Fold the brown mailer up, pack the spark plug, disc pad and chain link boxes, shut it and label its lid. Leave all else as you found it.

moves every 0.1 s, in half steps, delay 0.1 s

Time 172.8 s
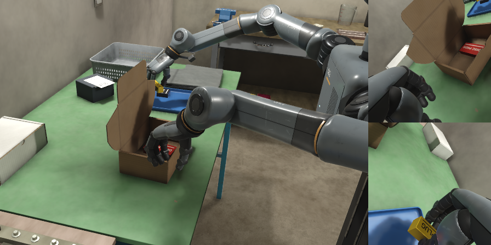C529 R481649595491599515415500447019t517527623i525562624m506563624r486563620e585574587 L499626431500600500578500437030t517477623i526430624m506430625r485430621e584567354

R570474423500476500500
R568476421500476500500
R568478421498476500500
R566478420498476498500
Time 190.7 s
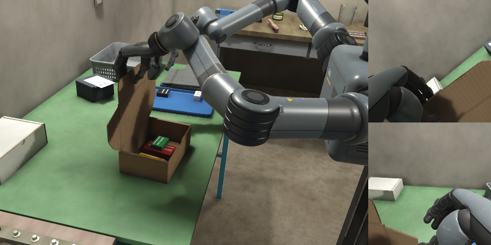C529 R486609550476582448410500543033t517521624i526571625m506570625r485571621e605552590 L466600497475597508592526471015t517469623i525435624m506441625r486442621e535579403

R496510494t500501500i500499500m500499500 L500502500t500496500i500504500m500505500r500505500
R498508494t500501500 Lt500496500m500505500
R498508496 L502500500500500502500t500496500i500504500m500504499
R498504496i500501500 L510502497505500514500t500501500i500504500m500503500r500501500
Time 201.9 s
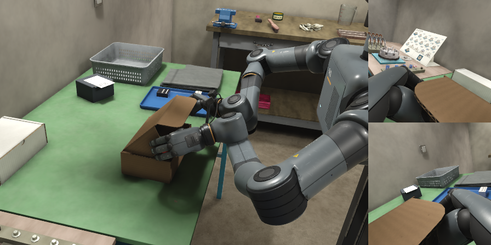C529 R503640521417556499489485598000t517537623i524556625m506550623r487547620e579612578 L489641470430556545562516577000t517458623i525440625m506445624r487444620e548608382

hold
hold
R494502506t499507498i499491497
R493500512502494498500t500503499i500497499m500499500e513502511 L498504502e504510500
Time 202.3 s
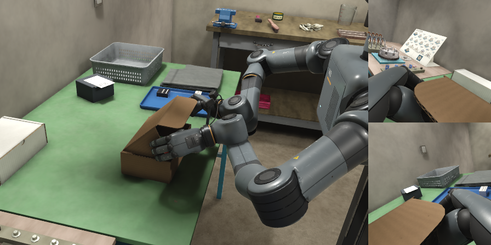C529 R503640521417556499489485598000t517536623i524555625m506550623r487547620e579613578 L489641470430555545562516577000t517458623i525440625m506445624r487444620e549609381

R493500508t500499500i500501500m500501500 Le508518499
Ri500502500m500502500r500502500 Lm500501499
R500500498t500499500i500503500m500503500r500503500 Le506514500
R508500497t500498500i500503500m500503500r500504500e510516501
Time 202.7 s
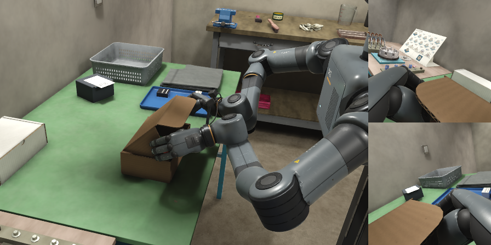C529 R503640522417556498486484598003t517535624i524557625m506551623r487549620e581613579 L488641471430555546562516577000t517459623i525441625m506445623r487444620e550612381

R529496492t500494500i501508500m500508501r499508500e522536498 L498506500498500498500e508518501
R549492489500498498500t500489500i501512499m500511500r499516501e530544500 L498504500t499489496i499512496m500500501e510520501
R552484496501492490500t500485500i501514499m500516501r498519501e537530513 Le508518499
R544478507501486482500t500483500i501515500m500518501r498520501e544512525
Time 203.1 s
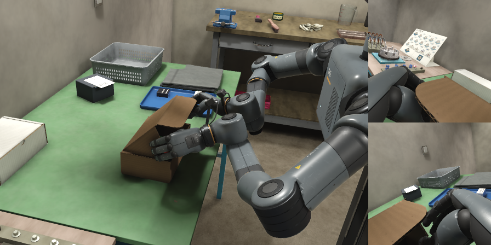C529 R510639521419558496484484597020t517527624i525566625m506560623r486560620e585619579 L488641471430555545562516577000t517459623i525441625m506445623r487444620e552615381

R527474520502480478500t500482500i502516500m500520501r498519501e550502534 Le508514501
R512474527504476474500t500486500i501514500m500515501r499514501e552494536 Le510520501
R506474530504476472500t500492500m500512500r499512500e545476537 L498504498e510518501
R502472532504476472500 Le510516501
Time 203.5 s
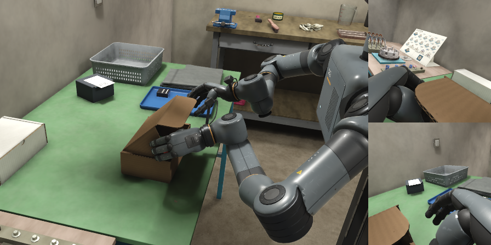C529 R516633525432572486466486593059t517508624i527585625m506582625r484582622e596620586 L488641471430556545562516577000t517459623i525441625m506445624r487444620e553618381

R500472530504476474500i500501500
R500470528504474474500 L500504498498500498500e508514503
R496470524504474474500 Le510518503
R495470520506474476500 L498504498e510518503
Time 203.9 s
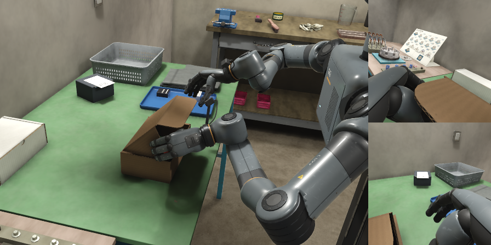C529 R516627532454585476444493583064t517506624i527587625m506587625r484587621e604607595 L488641471430556545562516577000t517460624i525441625m506445624r487444620e555622382

R491466513508474478500 Le510516501
R485464507509472481500
R482464501511470483500 Le510514503
R478464494511468483500
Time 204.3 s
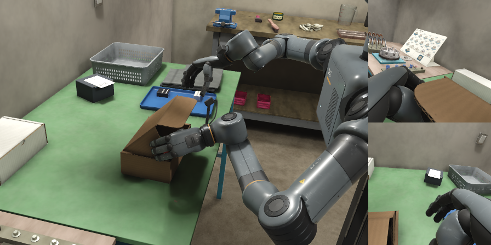C529 R514620534473593475427497568064t517506624i527587625m506587625r484587621e603598597 L488641471430556545562515577000t517460624i525441625m506445624r487444620e557625382

R475462486511468485500 Le512516503
R472464476513468489500 L498502496498500500500
R468472468513470489500
R469480456513470485500e442478474
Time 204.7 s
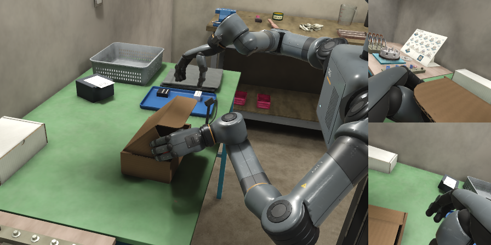C529 R510613530487597478414500551064t517506624i527587625m506587625r484587621e597595594 L488641470430556545562516577000t517460624i525442625m506445624r487444620e559628383

R468492438511470483500e427478459 Li499512495m500500499
R465506421509474481500e420490446
R464520407510476479500 L498502498500500498500e504506502
R465524401510476477500
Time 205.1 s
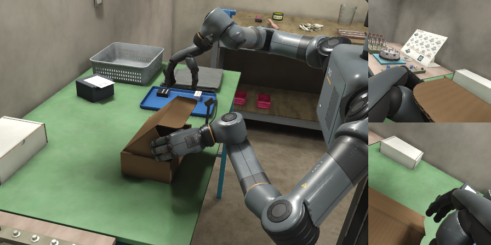C529 R502613513508599487405511530064t517506624i527587625m506587625r484587621e576591581 L488641470430556544562516577000t517460624i524442625m506445623r487444620e559628383

R467526401510476477500
R470524408510476479500
R482514443507486488500
R493504481
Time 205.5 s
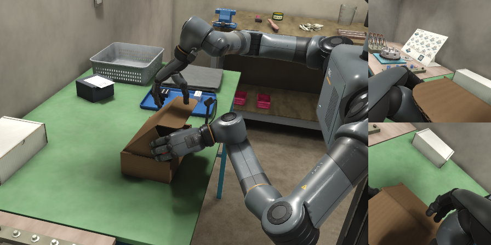C529 R497618495524597496404524516064t517506624i527587625m506587625r484587621e564590566 L488641470430556544562515577000t517460624i524442625m506445623r487444620e559628383

R500500502498500502500
hold
R500502500500500502500 Lt500491497i499508497
R502512494501502508500 L498502496500504500500t500497499i500503499
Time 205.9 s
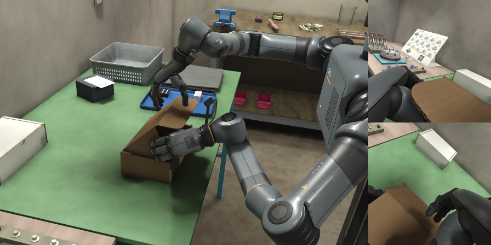C529 R497618495524597496404524515064t517506624i527587625m506587625r484587621e562590564 L488641470430556544561516577000t517460624i525442625m506445623r487444620e559628383

R505524492501506514500 L498502494t500501500i500499500r500499500
R502524496501504510500 L498502496498504500500t500501500m500498500r500498500
R500518500 Lt500501500i500498500m500497500r500497500
R500512500t500501500 L500500498t500502500i500498500m500496500r500497500
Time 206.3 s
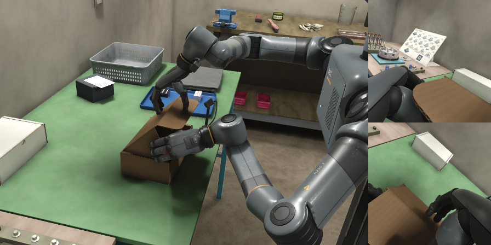C529 R497623494517599497403517518065t517506624i527587625m506587625r484587621e564593565 L488641469431557546564516576004t517462624i525440625m506444623r486442620e560627381

R500508500 L508498497t500507500i501494500m500494501r499494500
L531494490t499515499i501489500m500488501r499491500
L549490481t499522499i501485500m500484501r499489501
L544488471496506494500t500520499i502483500m500486501r499486501e521480459
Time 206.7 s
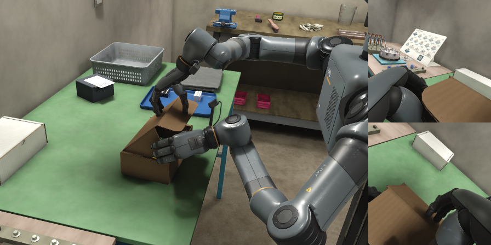C529 R497624494517598497403517518065t517506624i527587625m506587625r484587621e564593565 L494640467432557546564516575028t517475624i526430625m506432624r486433621e563628378

Rt500502500 L527490460491512485500t500517500i502483500m500482501r498482501e520458445
L505494454487516479500t500515500i502483500m500480500r499484501e520444441
L487494453486520475500t500514500i501484500m500482500r498481500
L479494452484522475500t500510500i501491500r499488499
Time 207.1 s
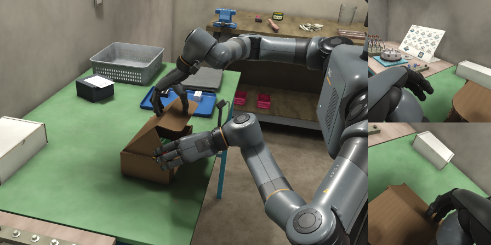C529 R497624494517598497403517518064t517506624i527587625m506587625r484587621e564593565 L497639459444567548572513568066t517494624i527411625m506412625r484415622e566620369

L477496454484522475500i500497500
L475498458486524477500
L472498466485526479500
L470502474487528483500
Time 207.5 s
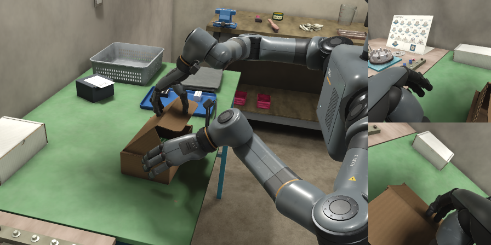C529 R497624494517599497403517518064t517506624i527587625m506587625r484587621e564593565 L492639448469583547586504550080t517502623i528405625m506405625r483405621e571601358

L467504484491532489500e503456492
L466506494492534493500
L466508502494534496500
L466510506496536498500
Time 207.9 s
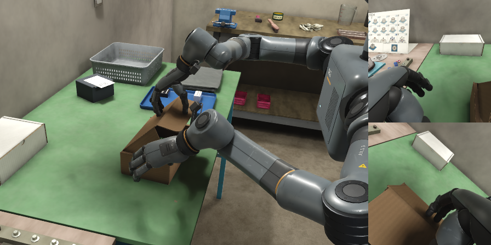C529 R497624494517599497403517518064t517506624i527587625m506587625r484587621e564593565 L486641446484587547596501530080t517502623i528405625m506405625r483405621e572595357

L465512510496536500500
L465512512496536502500
L467510514498536502500
L467512514498536500500
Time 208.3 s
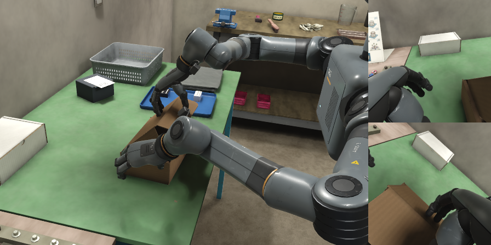C529 R497624494517599497403517518064t517506624i527587625m506587625r484587621e564593565 L478643449499588547600501499080t517502623i528405625m506405625r483405621e566595360

L467512512496536500500
L467512512496536502500
R500502500500500502500 L467512514496536502500
R500504500501500510500 L467510514498536500500
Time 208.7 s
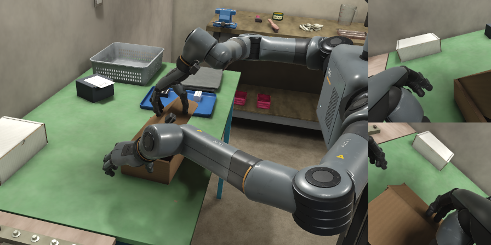C529 R497624494516599497403517518064t517506624i527587625m506587625r484587621e564593565 L471646451512589544596501471080t517502623i528405625m506405625r483405621e559595366

R502508500505500518500e509498515 L467510514498536500500
R504512500504500522500e511502517 L467512514496536502500
R502510500504500522500 L469512514496536502500
R500512500505500520500 L469512520498538502500
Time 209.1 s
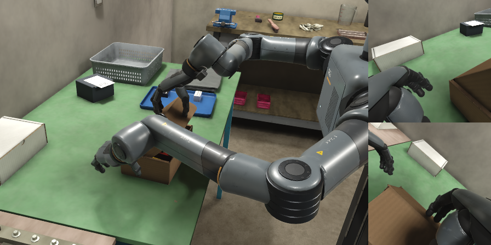C529 R497625494501600500402501518064t517507624i527587625m506587625r484587621e566594568 L464648454523590537584501446080t517502623i528405625m506405625r483405621e550599376

R500512500505500520500t501501500 L472516528498536502500
R500512502503500520500 L484526549498530500500
R498512502503500518500 L501534570498522500500
R496514502503502516500 L529530574498512502500e490508525
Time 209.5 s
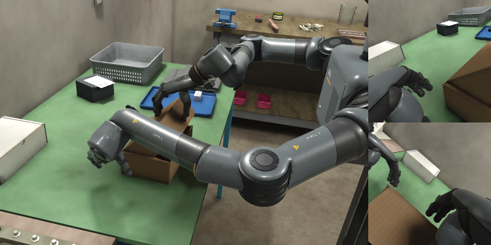C529 R497627494488599502402488518064t517506623i527587625m506587625r484587621e567596570 L461653462531590531571500429080t517502623i528405625m506405625r483405621e543602388

R496512502503502514500 L548522562e505504490
R498508500 L534512534
L511504509
Rt501502500 L500502500
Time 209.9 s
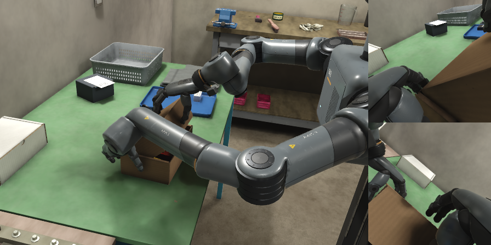C529 R496628494480598504404480518064t517506623i527587625m506587625r484587621e568598571 L468657473530591529568500427080t517502623i528404625m506405625r483405621e542604391

hold
hold
R496508502503500510500t501503501 L502500498i500502500
R492514501505502520500 L504500496500502500500
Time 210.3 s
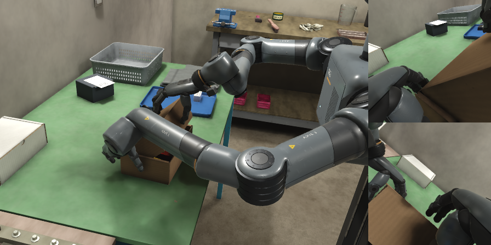C529 R496629494478597504404477518065t517505623i527587625m506587625r484587621e568598571 L468657473531591529569500427081t517502623i528404625m506405625r483405621e542604391

R492516501504502524500
R492514501504500524500t501504500
R492512503505500520500t501504500 Li500504500
R492510503503502516500 L502500500
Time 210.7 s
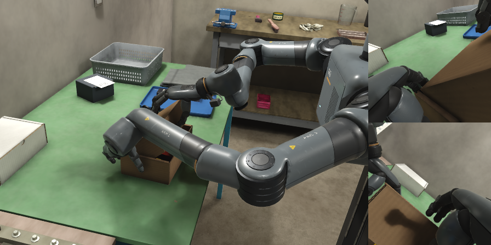C529 R494631494463593507409463518064t517506624i527587625m506587625r484587621e569600571 L468657473531591529568500427081t517502623i528403624m506405625r483405621e542604390

R492510503501502510500 Li500505500
R494508502502500506500
R496506502 Li499505501
hold
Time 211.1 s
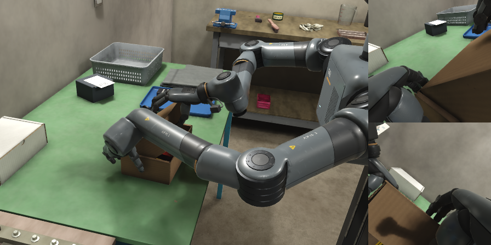C529 R493632495457590508412457517063t517507624i527587625m506587625r484587621e570602571 L468657473531591529568500427080t517502623i528404624m506405625r483405621e542604390

hold
R506514500502498506500e504500504 Li499505501
R514526497503498512500
R514528497503498514500
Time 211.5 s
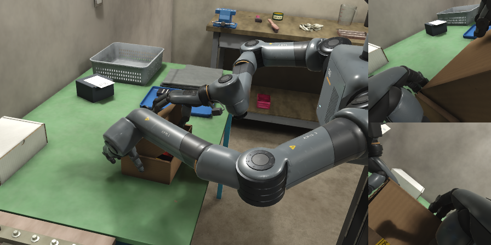C529 R494635494454588509413453516063t517507624i527587625m506587625r484587621e570603572 L468657473531591529568500427080t517502623i528406625m506405625r483405621e542604390

R514528497503500514500
R514530497503500514500t500501500
R512532497501500510500i500498500
R512524497499500492500
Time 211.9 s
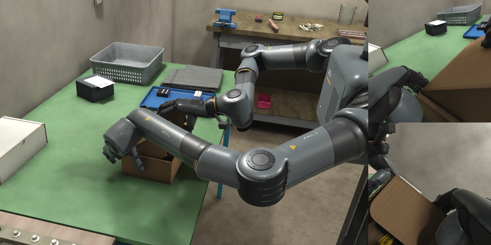C529 R497640493445583510419444515066t517507624i527589625m506588625r484587621e572608572 L468657473531591529568500427079t517502623i528406625m506405625r483405621e542604390

R514514495496500472500i500496500m500498500
R516508495495500464500e494488498 Li500502501
R517506493493500463500i500495500m500497500e494486500
R512506495493500463500t499501500e494488498
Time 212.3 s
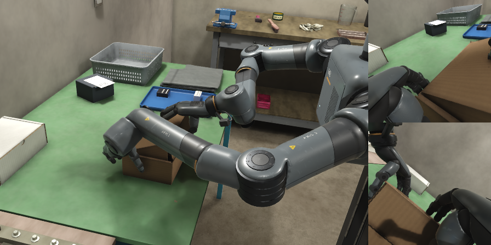C529 R501642493462592507409461517065t517508624i527589624m506589625r484587621e571607572 L468657473531591529568500427079t517502623i528408625m506405625r483405621e542604390

R508506497493500463500t499499500e494490498 Li500498499
R504508498493500463500i500497501m500497500 Li500497499
R502510498493500463500m500496500 L496498498
R500510500495500464500t500499500m500495500 L477480478500498500500
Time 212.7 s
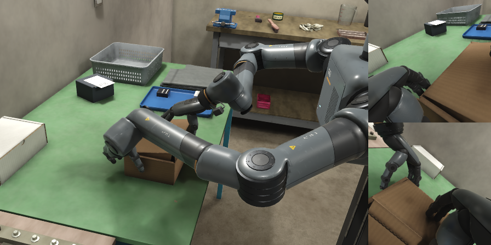C529 R503644492488599502402488518063t517507624i527586625m506589625r484587621e570605571 L468657473531591529568500427080t517502623i528406625m506405625r483405621e542604390

R500512500494500468500 L459462457
R500516500496500478500i500499500 L462450441
R500518500497500488500m500499500 L477446434
R502514500498500494500m500502500 L485442431
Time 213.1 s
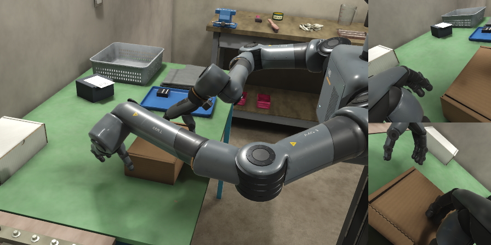C529 R503646492508600498402508518061t517507624i527585625m506584625r484587621e568604569 L461648463531591529569500427080t517502623i528405625m506405625r483405621e541601391

L489446435
Ri500499500m500503500 L491470459
L495492488
L496502500
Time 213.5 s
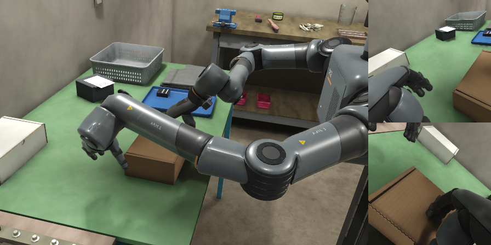C529 R504646492508600498402509518063t516507624i527587625m506586624r484587621e568604569 L459639452530591529569500427080t517502623i528405625m506405625r483405621e543597386

R500514500i500499500m500503500
R500508500t500502500i500497500m500498500r500498500 L500500498
R498472504t500508500i499492500m500492500r501492500 L513496493496496502500
R491434513502502498500t500512500i499488500m500488500r501488500e494464504 L525492488494494506500e523484454
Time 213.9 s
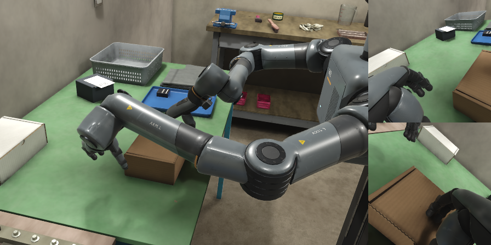C529 R503644492510600498402510518058t517509624i527584625m506584624r484585621e568604569 L460639451530591528569500428080t517502623i528405625m506405625r483405621e544597384

R477432540504508506500t500511500i499489500m500489500r501488500e501458516 L535488484493496508500
R465458568505510512500t500503500i500498500m500499500r501494500e514474527 L537486483491496507500
R454480583507512515500t501511498i500494499m500498499r500497500 L535488484492496505500
R448490587507514515500t500502500i500498500m500499500 L533490486492496505500
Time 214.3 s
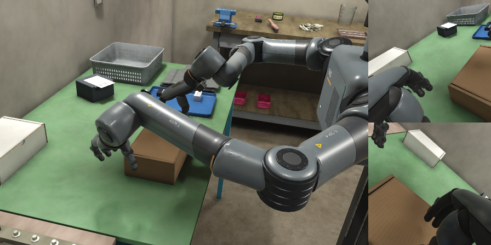C529 R497634502503600500403503524041t517518624i526575625m506576624r485574621e569598572 L467637447524594524572500430080t517502623i528405625m506405625r483405621e549594376

R450492587507514515500t500505500i500496500m500497500 L533490486492496505500
R452492585507514517500t501511498i499492499m500494500 L535488484494496506500
R454492585509512517500t500498500i500501500m500499500 L537488483493496508500
R456494587509512517500e521492522 L535488484491494507500
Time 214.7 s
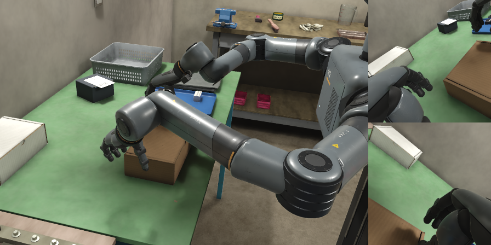C529 R485632521492600506406491534025t517528623i525568624m506571624r485574621e574597578 L474634444519596520574499433080t517502623i528405625m506405625r483405621e555589368

R460498589507514515500e519492519 L533488486492494505500
R464504590505512514500e521498520 L533490484492496505500
R469510592507512515500 L533490484492496505500
R475512594507512515500 L535488484494496506500
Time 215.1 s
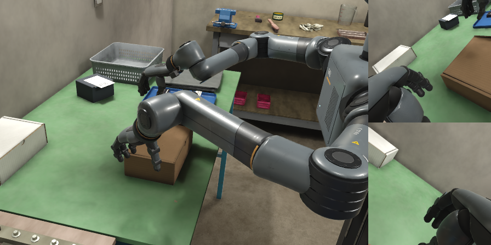C529 R475633544481597513412477543036t517520623i526573624m506573624r485574621e579596583 L482632440512598513577499436080t517502623i528405625m506405625r483405621e565583361

R477514595505510512500 L535488484493496508500
R479514595505510512500 L535488484491496507500
R479514595507510513500e523502516 L535488484492496505500
R477514597507512515500e517502511 L533490484492496505500
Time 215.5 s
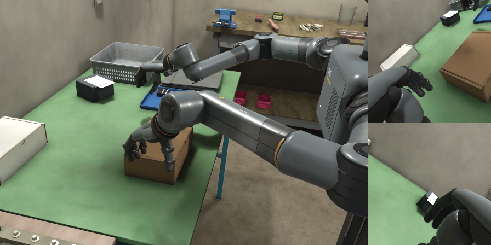C529 R471635563475595518418469548036t517520623i526573624m506573624r485574621e583598586 L489629437507599509579500439080t517502623i528405625m506405625r483405621e571578358

R477516595505512514500 L533490484492496505500
R479516595505510512500 L533488484492496505500
R479514595507510513500 L535490484492494505500
R480514587505510512500 L533490486494496506500
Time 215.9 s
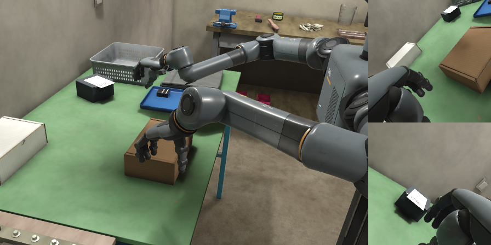C529 R464639587467591526426458553036t517520623i526573624m506573624r485574621e586600588 L497627433502600502582500442080t517502623i528405625m506405625r483405621e581570354

R486508551503506508500 L519494491496498504500
R497502518
hold
hold
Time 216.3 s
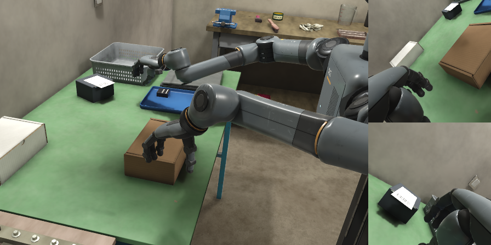C529 R463640594464589528429455554036t517520623i526573624m506573624r485574621e586601587 L500626431500600500582500443080t517502623i528405625m506405625r483405621e583568354

hold
hold
L502498500
R500498498
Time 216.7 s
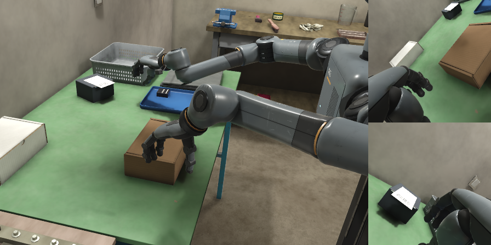C529 R463640594464589528429455554036t517520623i526573624m506573624r485574621e586601587 L500626431500600500582500443080t517502623i528405625m506405625r483405621e583568354

hold
hold
hold
B501500500
B509500500
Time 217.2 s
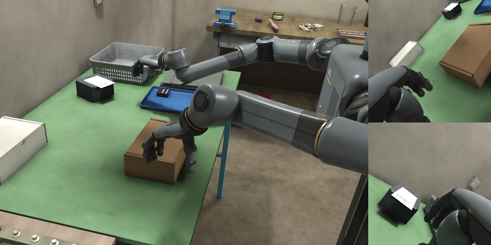C529 R463640594464589528429455554036t517520623i526573624m506573624r485574621e586601587 L500626431500600500582500443080t517502623i528405625m506405625r483405621e583568354

B524500500
L494502502 B538500500
R488512501 B545500500
B543500500
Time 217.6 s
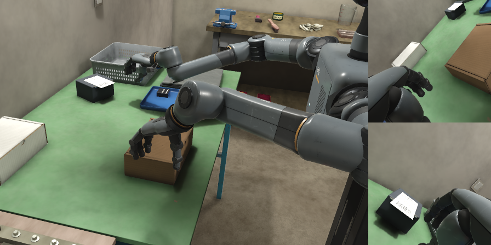C529 R448640596464589528429455554036t517520623i526573624m506573624r485574621e572601590 L485626434500600500582500443080t517502623i528405625m506405625r483405621e569568357

B533500500
B517500500
hold
hold
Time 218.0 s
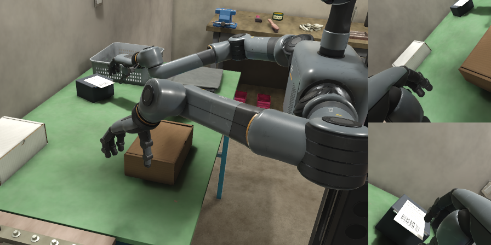C529 R437641598465589528429455554036t517520623i526573624m506573624r485574621e563601592 L474627436501600500582499443080t517502623i528405625m506405625r483405621e560568358

hold
hold
hold
hold
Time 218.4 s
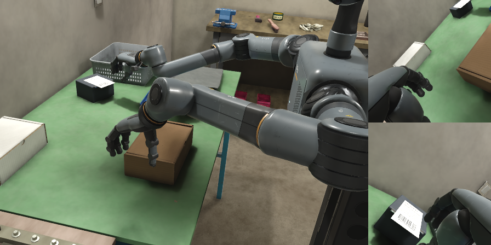C529 R439640598464589528429455554036t517520623i526573624m506573624r485574621e563601592 L476626436500600500582500443080t517502623i528405625m506405625r483405621e560568358

hold
hold
hold
R472526500
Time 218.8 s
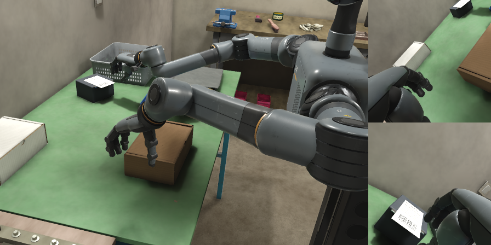C529 R440639598464589528429454554036t517520623i526573624m506573624r485574621e563601592 L477625436500600500582500443080t517502623i528405625m506405625r483405621e560568358

R444548502
R440548504
R449536506
R465520510
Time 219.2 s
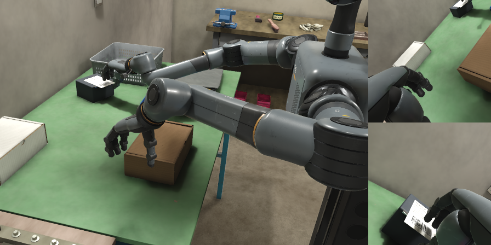C529 R428649598464589528429455554036t517520623i526573624m506573624r485574621e553607581 L476626436500600500582500443080t517502623i528405625m506405625r483405621e560568358

R477508512
R481502515
R483502513
R489502509
